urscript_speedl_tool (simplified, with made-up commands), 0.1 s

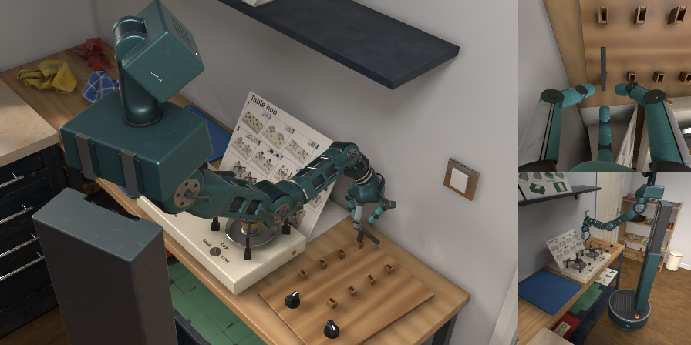R 282 1224 1304, 0 100 0, -100 0 -9, 37, tips 0 -27 152, 23 13 152, -23 13 152. Base. Camera 1343, 0 63 78, 100 0 0

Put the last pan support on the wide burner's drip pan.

speedl(in_tool([0.000, -0.009, 0.042, 0.00, 0.00, 0.00]), a=5)
rq_move(200)
set_thumb([0.000, 0.051, 0.000])
set_index([-0.042, -0.016, -0.001])
set_middle([0.041, -0.021, 0.000])
set_base([0.000, 0.000, 0.00])
